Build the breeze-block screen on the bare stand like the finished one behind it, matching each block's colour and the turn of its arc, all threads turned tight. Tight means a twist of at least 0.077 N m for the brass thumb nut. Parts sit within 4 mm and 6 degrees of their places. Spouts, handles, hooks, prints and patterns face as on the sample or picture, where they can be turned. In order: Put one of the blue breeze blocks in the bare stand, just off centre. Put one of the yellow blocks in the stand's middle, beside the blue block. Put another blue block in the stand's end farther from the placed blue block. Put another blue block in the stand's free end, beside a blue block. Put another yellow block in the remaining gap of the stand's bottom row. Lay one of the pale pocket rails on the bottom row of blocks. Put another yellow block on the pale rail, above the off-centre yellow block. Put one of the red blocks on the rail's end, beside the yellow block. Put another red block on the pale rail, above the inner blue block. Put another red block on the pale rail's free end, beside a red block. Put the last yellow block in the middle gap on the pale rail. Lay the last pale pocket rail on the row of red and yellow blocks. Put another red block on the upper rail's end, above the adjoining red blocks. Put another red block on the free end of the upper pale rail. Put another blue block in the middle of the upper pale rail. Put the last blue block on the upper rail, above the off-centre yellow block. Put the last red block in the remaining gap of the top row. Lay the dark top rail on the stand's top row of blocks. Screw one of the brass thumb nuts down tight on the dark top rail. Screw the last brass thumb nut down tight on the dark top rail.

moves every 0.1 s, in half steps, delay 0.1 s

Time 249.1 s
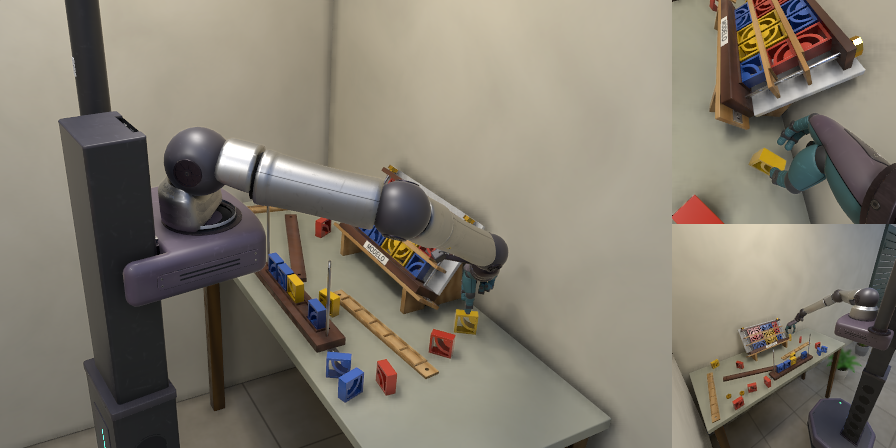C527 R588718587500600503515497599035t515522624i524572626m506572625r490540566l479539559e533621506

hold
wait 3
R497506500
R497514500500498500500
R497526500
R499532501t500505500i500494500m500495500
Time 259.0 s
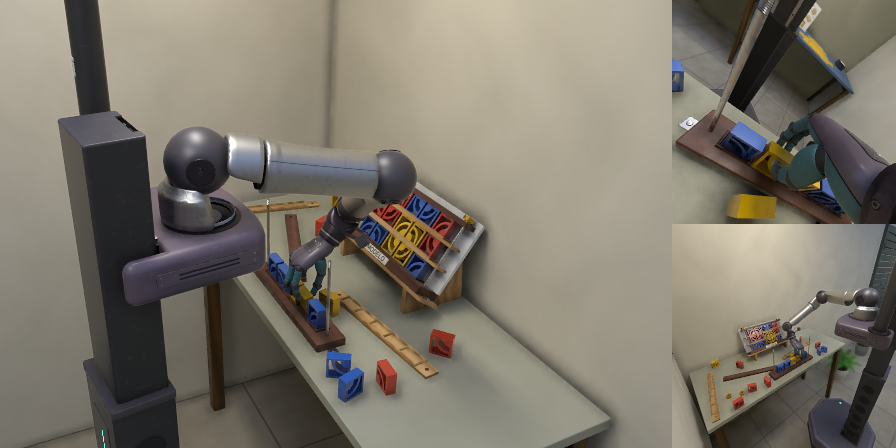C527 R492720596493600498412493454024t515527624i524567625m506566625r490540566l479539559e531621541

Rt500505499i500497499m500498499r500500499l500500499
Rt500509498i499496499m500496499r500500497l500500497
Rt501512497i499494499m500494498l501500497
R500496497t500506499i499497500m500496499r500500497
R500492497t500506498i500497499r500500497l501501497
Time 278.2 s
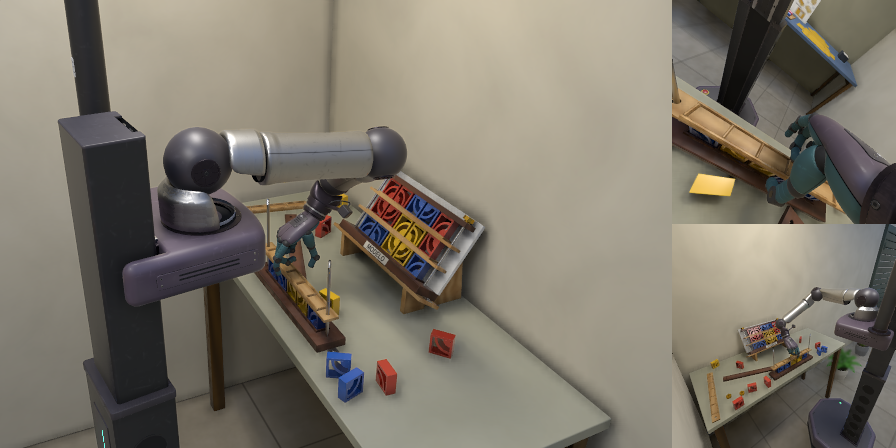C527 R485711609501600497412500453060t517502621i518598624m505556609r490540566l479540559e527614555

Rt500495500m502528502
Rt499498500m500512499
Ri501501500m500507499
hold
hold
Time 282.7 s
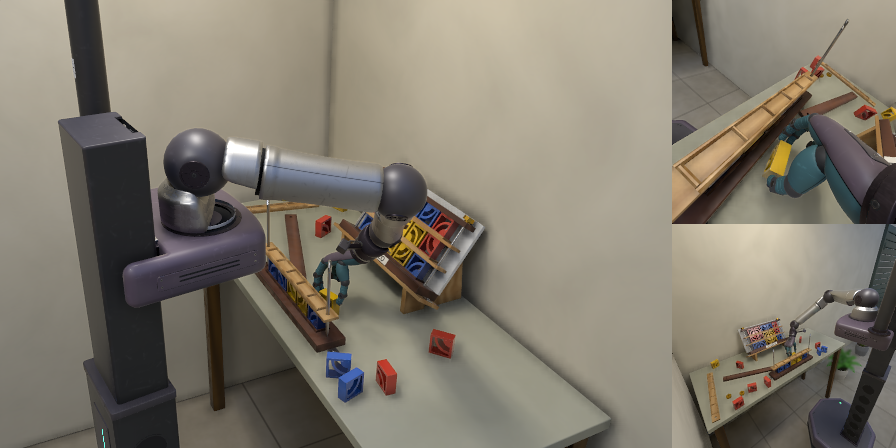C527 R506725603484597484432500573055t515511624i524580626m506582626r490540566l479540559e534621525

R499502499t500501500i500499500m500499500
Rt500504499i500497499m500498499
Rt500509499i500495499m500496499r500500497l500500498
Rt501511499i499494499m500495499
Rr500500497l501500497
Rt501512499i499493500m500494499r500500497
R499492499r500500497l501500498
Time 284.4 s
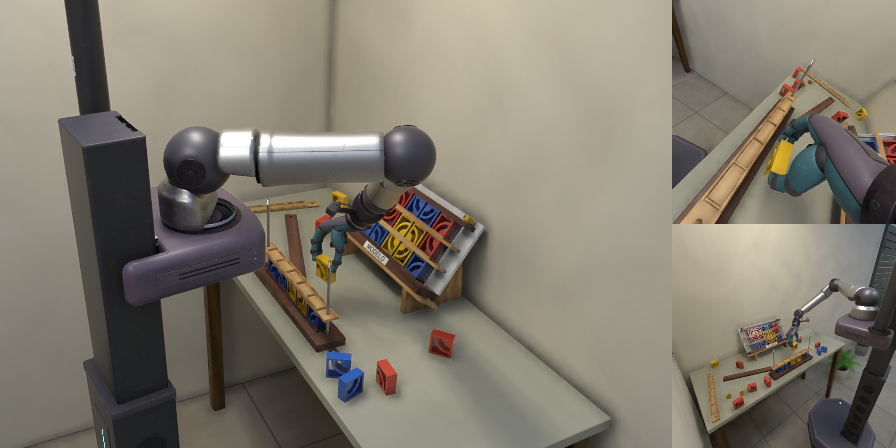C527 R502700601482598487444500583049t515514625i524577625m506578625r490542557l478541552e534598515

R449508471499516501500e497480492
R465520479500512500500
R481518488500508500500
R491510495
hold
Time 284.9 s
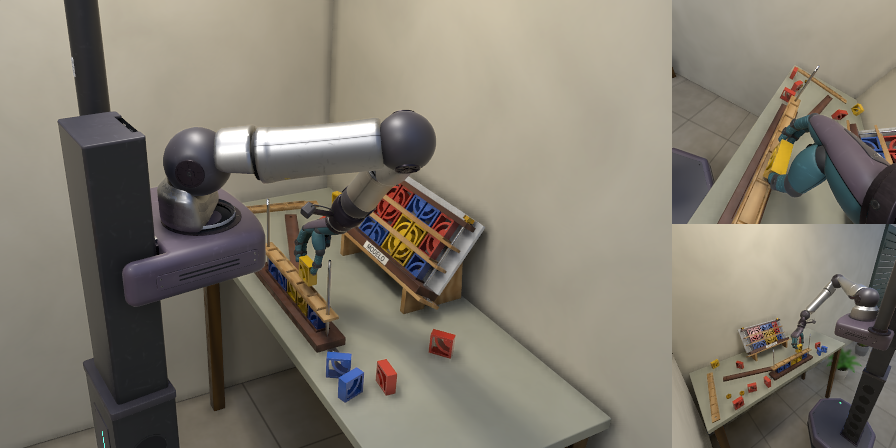C527 R492700596480597489453500588048t515515624i524577625m506578625r490543556l478542551e533593513

hold
hold
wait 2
R499510499501502499500
R496520499
R496526499501502499500
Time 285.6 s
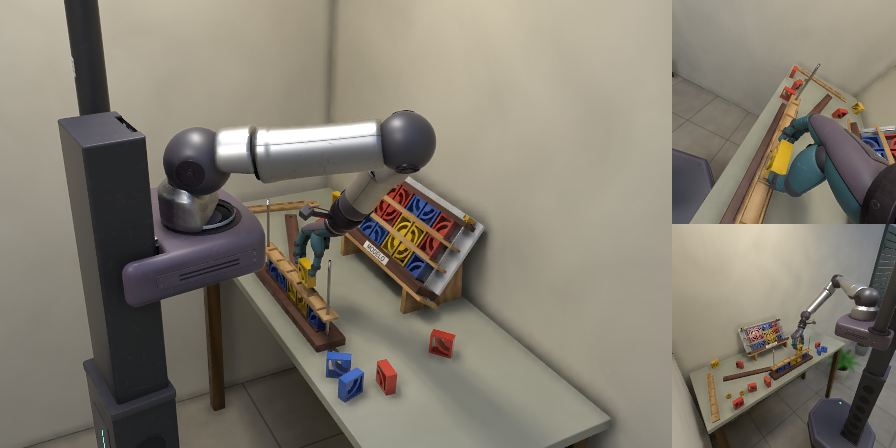C527 R492701596480598490454500589048t515515624i524577625m506578625r490543556l478542551e533593514

R497524500
R499516499501500499500
R499510499t501508500i500495500m500496500
R499504499t500503500i500498500m500499500
R499504499t500499500i500501500m500501500
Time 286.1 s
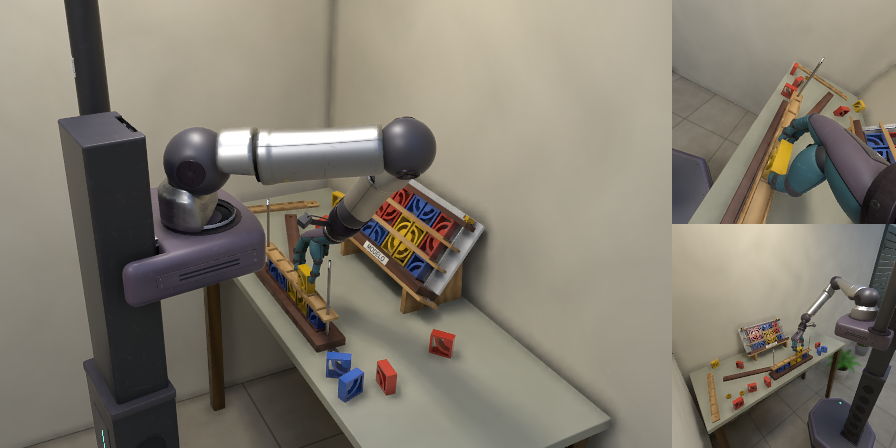C527 R492705596481598490454500589049t515514624i524578625m506578625r490543556l478542551e534596515

Rt500497500i500503500m500503500
Rt500495500i500505500m500505500
Rt500493500i500508500m500508500r500499502l501498502
Rt500495500i500506500m500506500r500498506l500499503
Rr500499505l500498506
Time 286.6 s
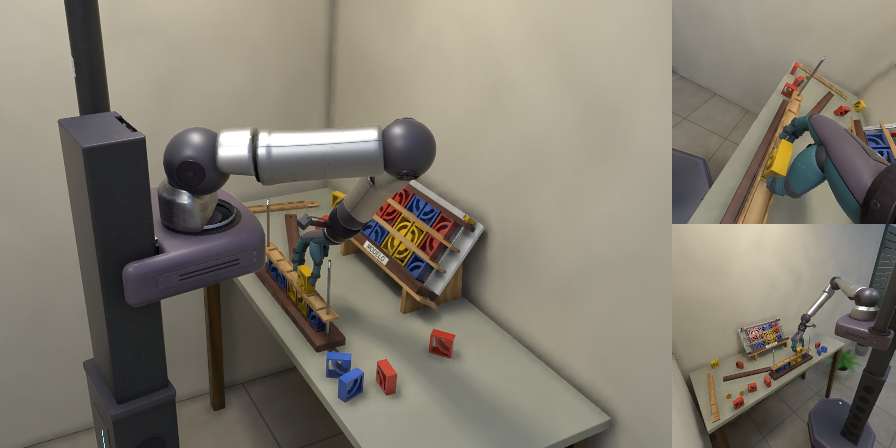C527 R492706596481598490454500589062t515508624i524585625m507585625r490542558l479541552e534597515

Rr500499503
R499492499r500500502l500500503
R499480499r500500502l500500502
R500464497r500500502
R500448497t500501500r500500502
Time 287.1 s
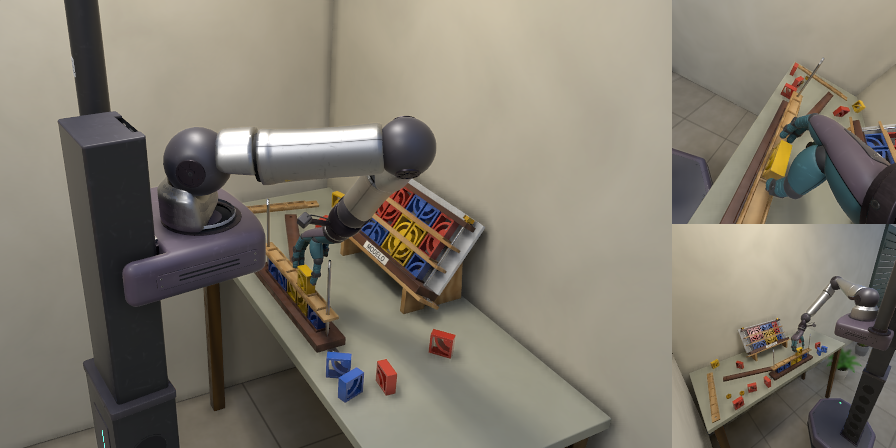C527 R492704596481598490454500589065t515506624i524586625m507587625r490541563l478540558e534596515

R509444492501504499500r500500502l501500501
R526444488501510496500
R555456477505520491500t500512500i500488500m500488500r500499501
R584472465506528487500r500499501
R608492454508534485500t500511500i500488500m500488500
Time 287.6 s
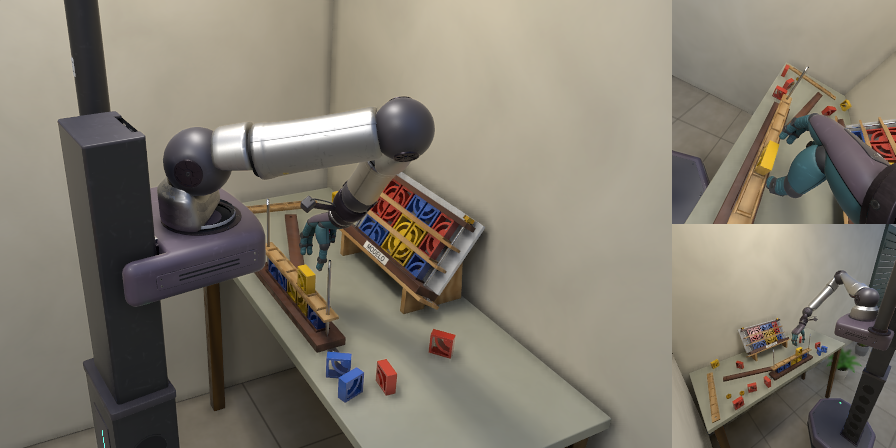C527 R498694594484598493460500592053t515512625i524580625m507581626r490540566l479539559e532586510

R622512450507536483500t500501500i500499500m500499500
R629526448506538484500t501505499i500497499m500497499r500500498l500500499
R629534448505538483500t500503500i500498500m500498500r500501500l500499500
R629536448505538483500t500504500m500497500r500500501
R629536448504538480500t500502500m500498500r500500501
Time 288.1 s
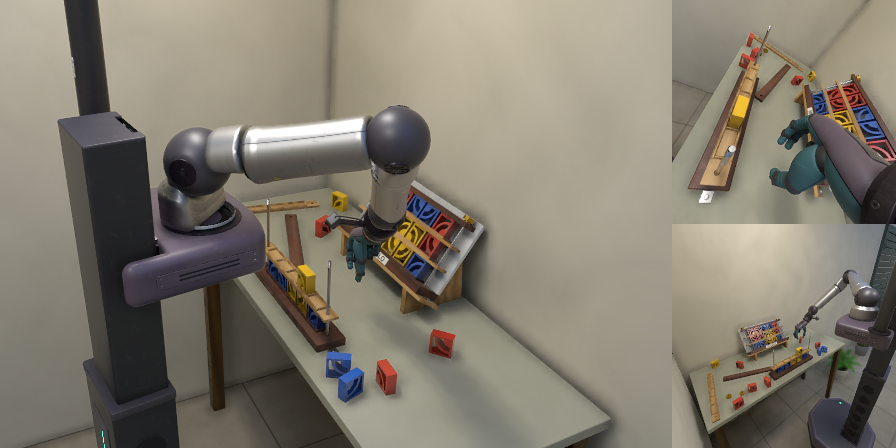C527 R523697584494600500486499599036t515521624i524572625m506573625r490540565l479539559e528585494

R629536448502538480500t500499500m500499500
R629538451502538480500t499500500
R626544451499538480500t499500500
R623550454499538480500t500501500
R612556458499538480500
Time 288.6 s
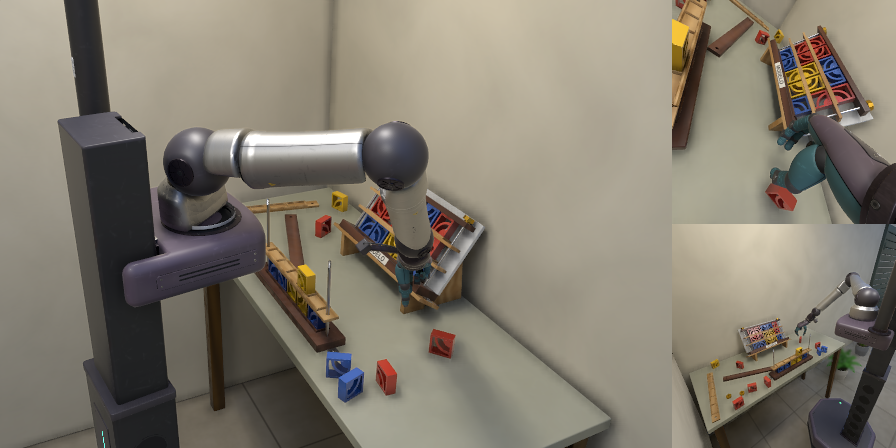C527 R551706573508600501513498599035t515522624i524572625m506572625r490540566l479539559e527589488

R596558464497536479500
R569554473497534482500
R540544485496528483500
R519530493496522489500
hold
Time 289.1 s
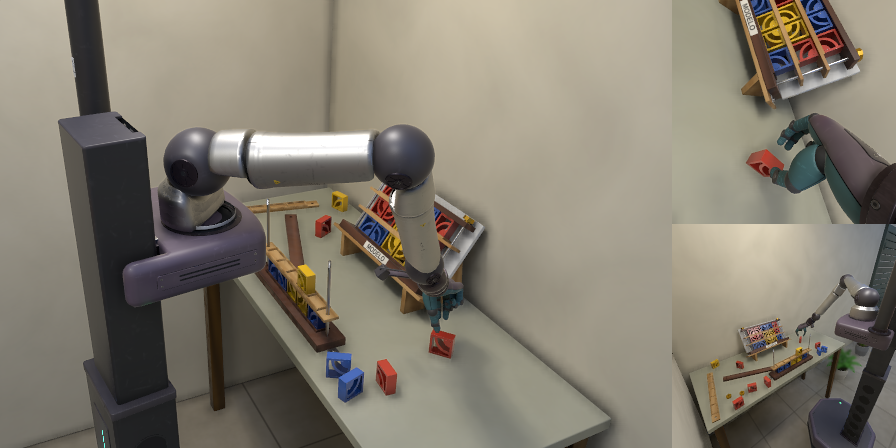C527 R568717566520598496536497593034t515522624i524572625m506572625r490540566l479539559e530593497

R501506499498506496500
hold
hold
hold
hold
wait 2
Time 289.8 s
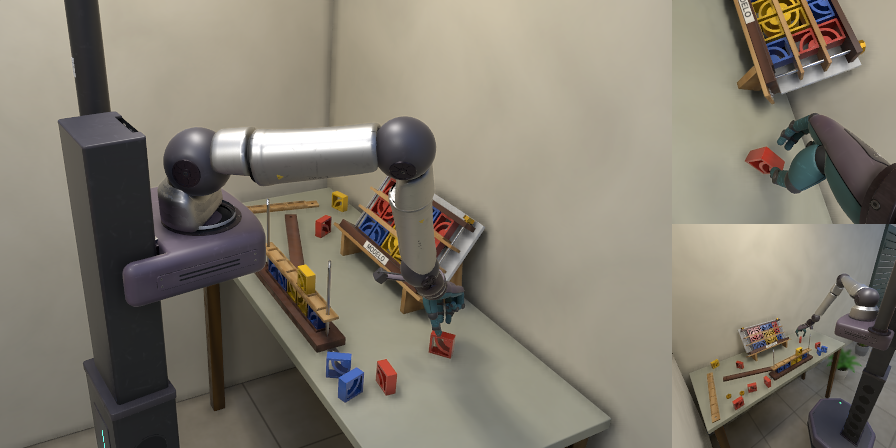C527 R569719566522597494540497592034t515522624i524572625m506572625r490540566l479539559e532592503

hold
R497498500
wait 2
R499504501
R499512501
R499524501
R497532500t500504500i500495500m500495500
R497530500
R499522499t500504500i500495500m500495500
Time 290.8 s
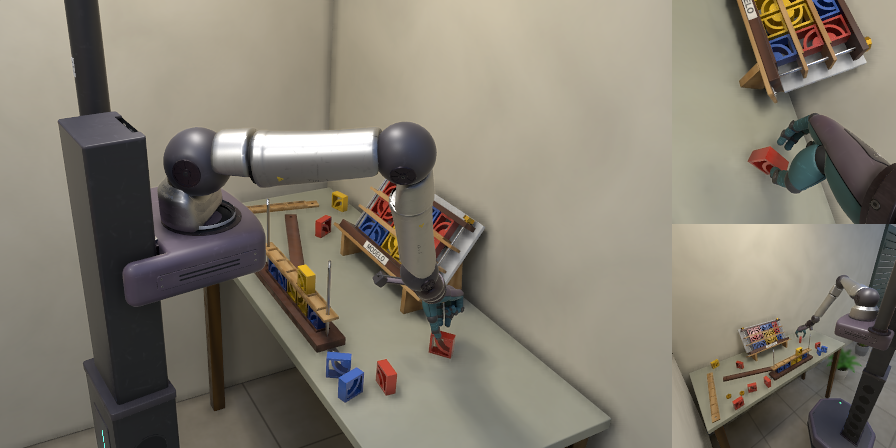C527 R569722566522597494540497592033t515523624i524571625m506571625r490540566l479539559e532595503

R499512499t500504500i500495500m500495500
R499506499t500504500i500495500m500496500
Rt500504500
Rt500501500i500499500
R497500500t501505499i499498499m500497499r500500498l500501499
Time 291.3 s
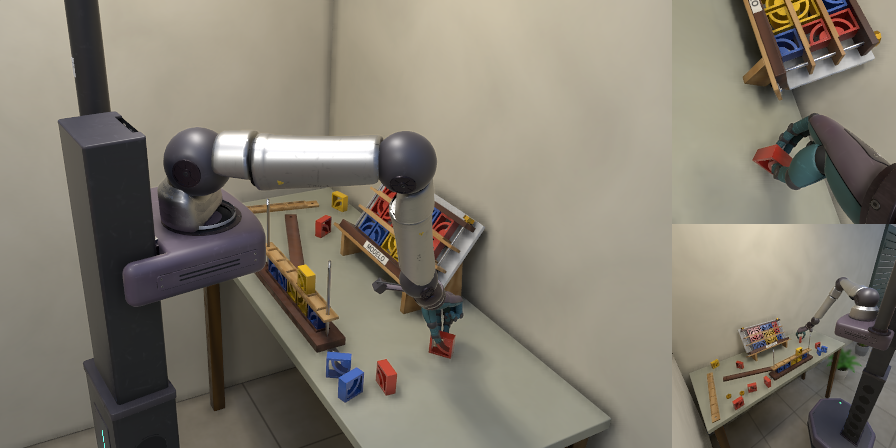C527 R569725566522597494540497592020t515528625i524563626m506564625r490540566l479539559e533598503

Rt501510497i499496498m500495498r500500497l501500497
Ri499495498r500500497l501501497
Rt501511497i499494499m499494498r500500497
R499492501r500500497l501500498
R497482500r500500497l500500498
R493466502500502500500m500495498r500500497l500500498
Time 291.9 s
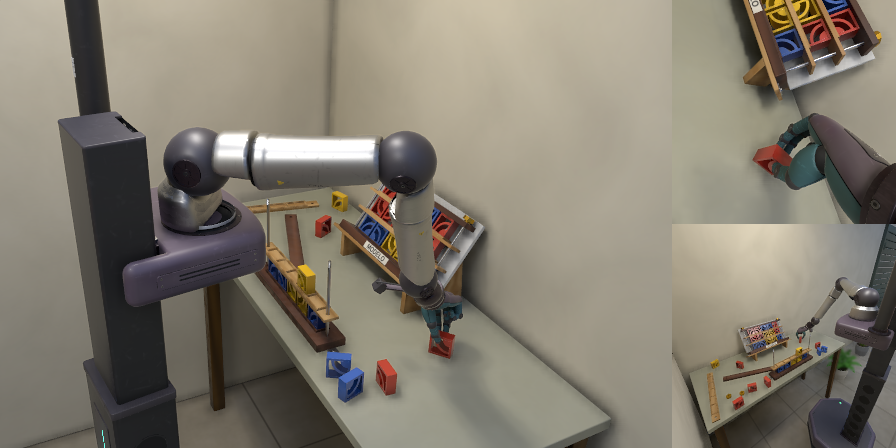C527 R569725566522597494540497592018t515529624i523563626m506562625r490540561l479539555e533598503

R481452507500506500500
R459436517500512500500r500501497l500501498
R429426526500518500500
R404420533500524500500
R389420535499528499500t500511497r499501499l500501498
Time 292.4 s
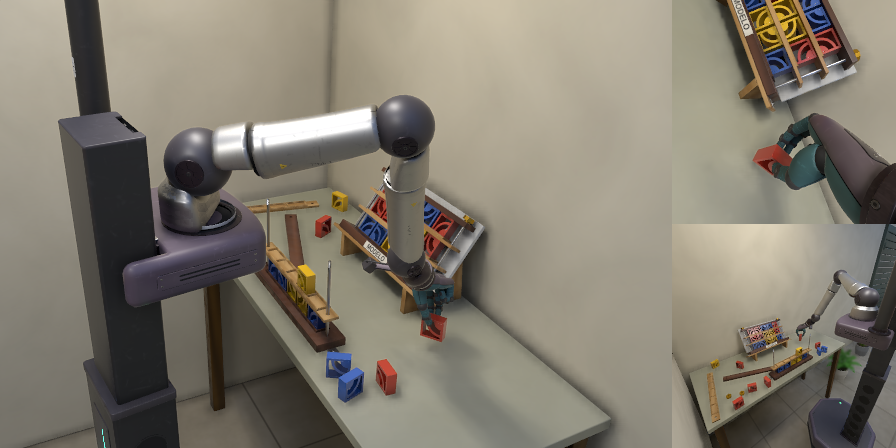C527 R561714570521597493546496589018t515529624i523563626m506562625r490541558l479540553e531585510

R382424537499532499500
R378428539499532499500
R376432540499532501500r500501499e447430602
R376432543499530501500e442436596
R378434544499528501500
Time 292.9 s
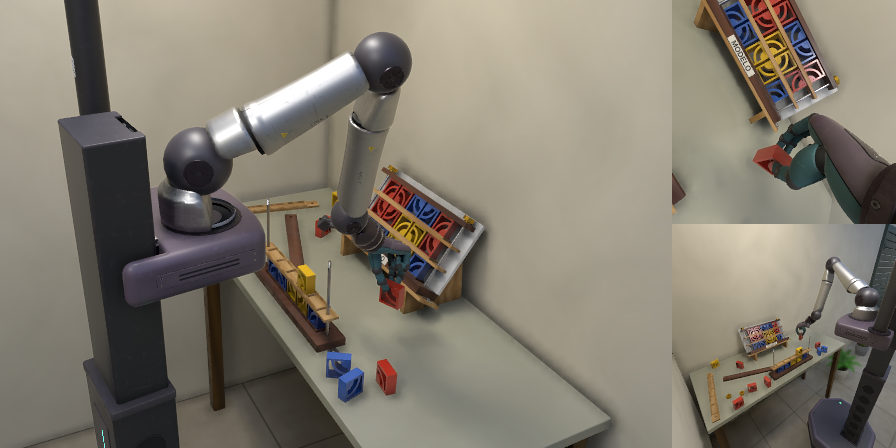C527 R537698578519597488565496576018t515530624i523563626m506563625r490542556l478541551e523566534

R377434546500528500500
R378440539499528499500
R380446530499528499500
R389462514497528500500
R402482496499526501500e464500556
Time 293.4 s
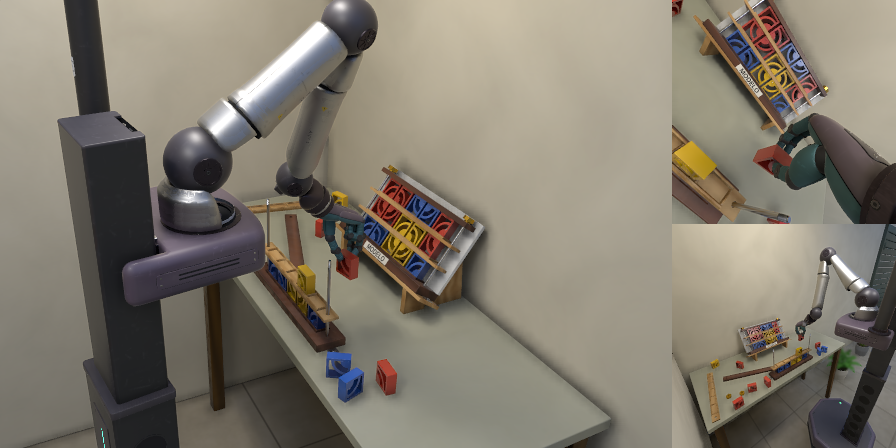C527 R512685587517597485579496562018t515530624i523563626m506563625r490542556l478541551e509555552

R423504485499524501500e486524549
R446520479500522500500
R469526483500518500500
R485520490
hold
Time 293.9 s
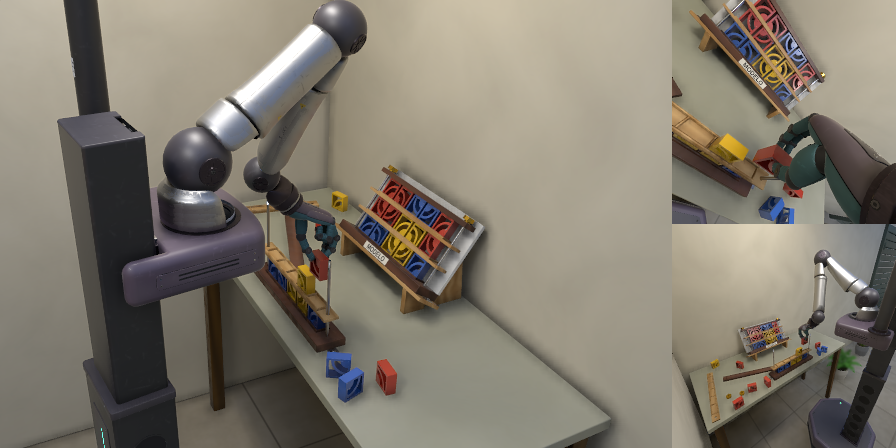C527 R498687585514597482588496548018t515530624i523563626m506563625r490542556l478541551e506558563

hold
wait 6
R500500494
hold
hold
hold
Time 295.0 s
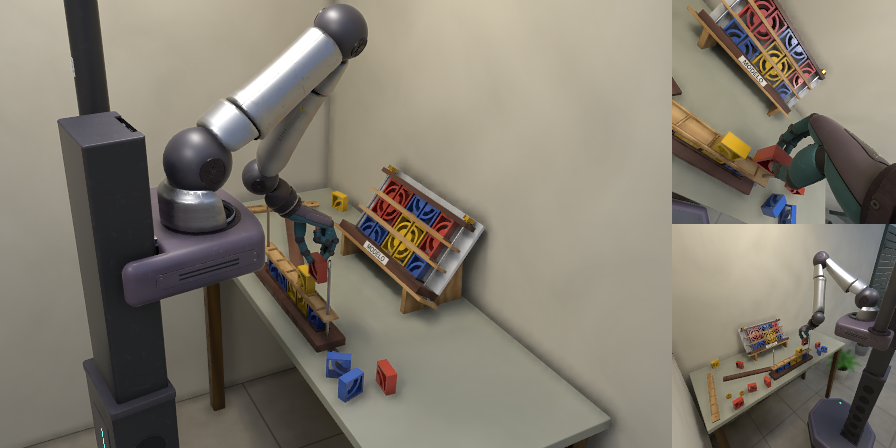C527 R498688585514597481588497547018t515530624i523563626m506563625r490542556l478541551e506560565

R500506497503500500500
R501518496
R501538496506500500500
R501556496
R500562497
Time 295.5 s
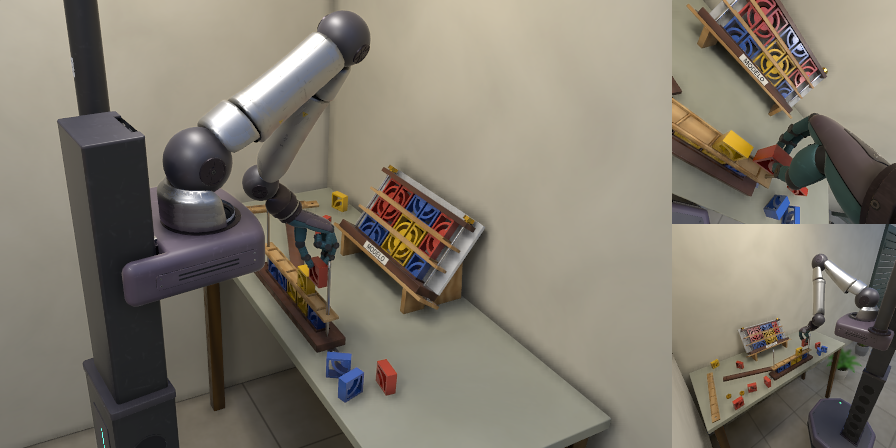C527 R498692585514598483588496547018t515530624i523563626m506563625r490542556l478541551e507563566

R500556497
R499542499
R498530496
R498520496
R500516497
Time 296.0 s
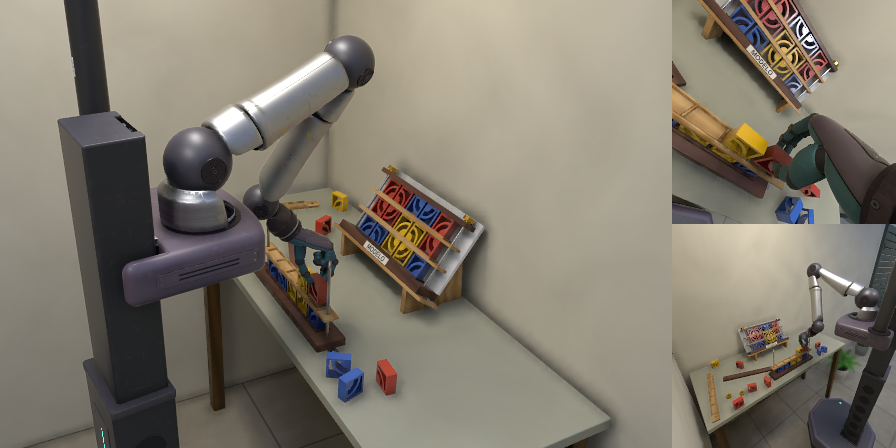C527 R498702585514598484588495547018t515530624i523563626m506563625r490542556l478541551e510575571

R500512497
Rt500508499i500496499m500496499
R500504497t500503500i500499500m500499500
Rt500499500i500501500m500501500
Rt500497500i500503500m500503500
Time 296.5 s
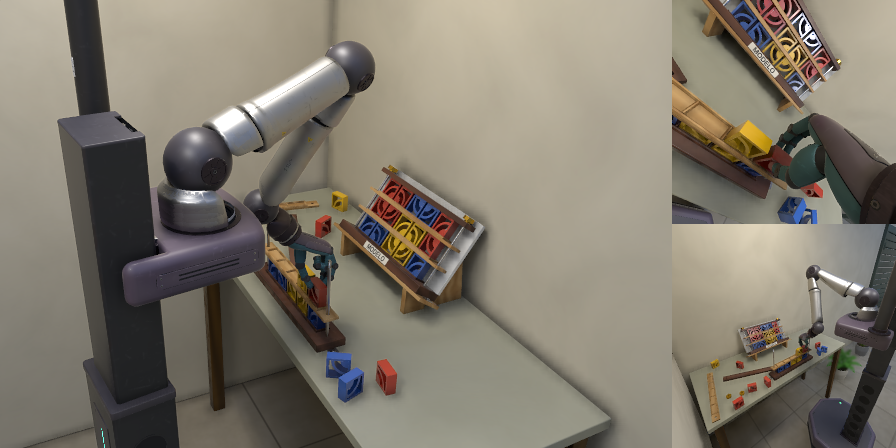C527 R498704584514598484588495547019t514529625i524563626m506563626r490542556l478541551e511578572

Rt500495500i500505500m500505500
Rt500492500i500509500m500508500r500500503l500500503
Rt501496500i500506500r500499504l500499503
Rr500498507l501498506
Rm500501500l500499504
